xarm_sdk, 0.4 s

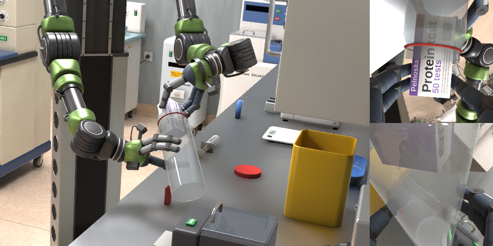R 704 -31 1052, 67 73 16, 42 -54 73, 79, tips 0 -53 145, 12 42 146, -12 43 147. L 587 -3 1140, -23 -51 -83, 20 -86 48, 44, tips 0 30 145, 12 -32 147, -12 -31 147. Camera 2013 -704 1575, -85 44 -29, 44 89 8
right.set_servo_cartesian([704.1, -30.8, 1052.3, 77.7, -41.9, 145.9])
right.set_gripper_position(531)
right.move_thumb(0.0, -53.4, 145.4)
right.move_index(11.5, 41.7, 146.5)
right.move_middle(-11.5, 43.1, 146.7)
left.set_servo_cartesian([587.5, -3.5, 1139.7, 149.9, 17.3, 3.1])
left.set_gripper_position(299)
left.move_thumb(0.0, 30.0, 144.8)
left.move_index(11.5, -31.5, 146.6)
left.move_middle(-11.5, -31.4, 146.6)

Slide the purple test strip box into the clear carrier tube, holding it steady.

right.set_servo_cartesian([703.9, -30.8, 1053.1, 77.6, -41.9, 146.0])
right.set_gripper_position(430)
right.move_thumb(0.0, -40.8, 145.6)
right.move_index(11.5, 32.0, 146.4)
right.move_middle(-11.5, 34.3, 146.3)
left.set_servo_cartesian([587.0, -3.5, 1140.2, 149.9, 17.2, 3.2])
left.set_gripper_position(314)
left.move_thumb(0.0, 31.9, 145.1)
left.move_index(11.5, -33.2, 146.7)
left.move_middle(-11.5, -33.1, 146.6)
